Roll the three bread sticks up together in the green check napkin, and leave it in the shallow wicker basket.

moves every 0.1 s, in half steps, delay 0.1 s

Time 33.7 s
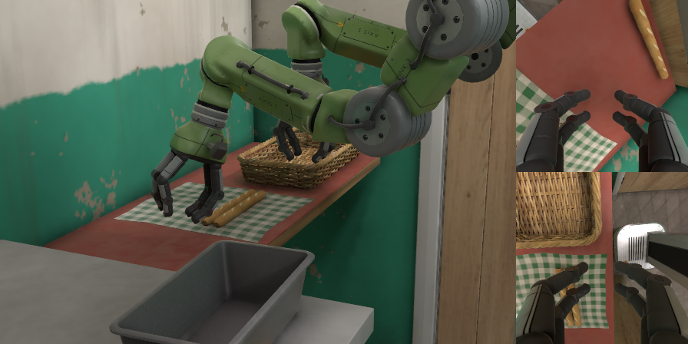C516 R522586598500600500589500454037t518473647i518526646m482526646r482473647e597538585 L464595541468594486415465461034t518525647i518475647m482475646r482525646e544550502

L461498439502464496500
L461500439502464496500
L464502440502464496500
L464500440502464496500
L461502439502464496500
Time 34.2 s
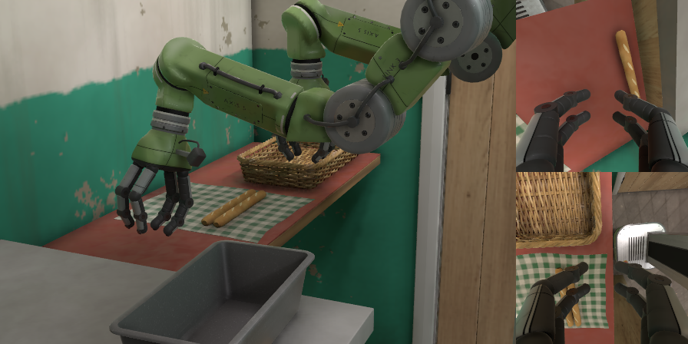C516 R522586598500600500589500454037t518473647i518526646m482526646r482473647e597538585 L454596524478595479432470433034t518525647i518475647m482475646r482525646e537549503

L461504439503464498500
L466506443502466499500
L470508448502468499500
L478510459502476499500
L487510475502484499500
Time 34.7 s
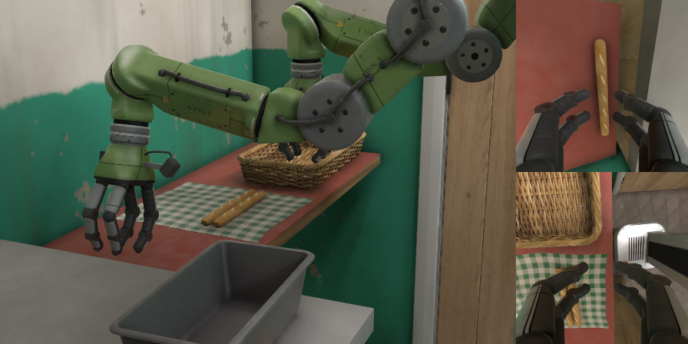C516 R522586597500600500589500454037t518473647i518526646m482526646r482473647e597538585 L444598509488596477455474415034t518525647i518475647m482475646r482525646e526547503

L495506489500492500500
L498500497
hold
hold
hold
hold
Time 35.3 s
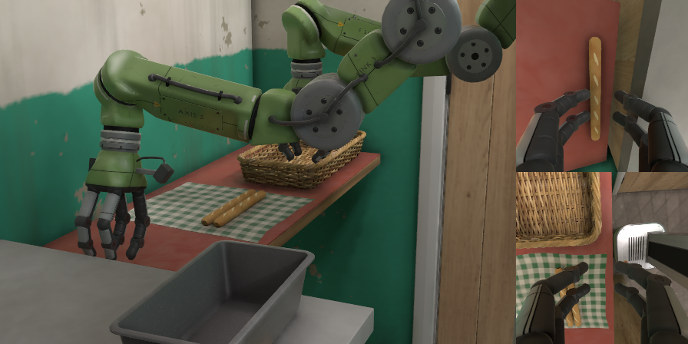C516 R522586597500600500589500454037t518473647i518526646m482526646r482473647e597538585 L443599506489597476460474412034t518525647i518475647m482475646r482525646e524547502

hold
hold
L503498500
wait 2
L502514503
L503528505
L503530505
L503524505t500497500i500503500m500502500r500497500
L504518502t500495500i500505500m500504500r500495500
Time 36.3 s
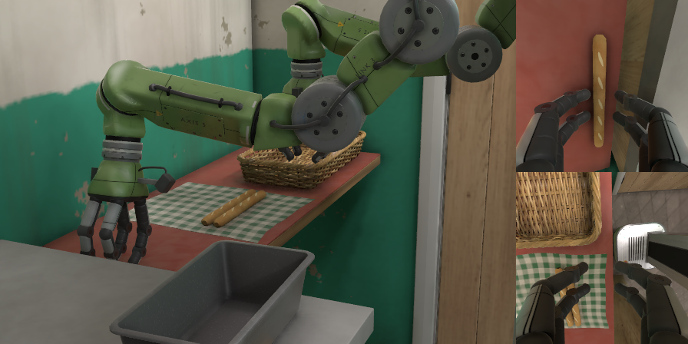C516 R522586597500600500589500454037t518473647i518526646m482526646r482473647e597538585 L443604507489597476460474412034t518525647i518475647m482475646r482525646e524548503

L503512500t500495500i500505500
Lt500495500i500505500m500504500r500495500
Lt500495500i500505500m500504501r500495500
Lt500495500i500504500r500495500
Lt500495500i500504500m500504501r500495500
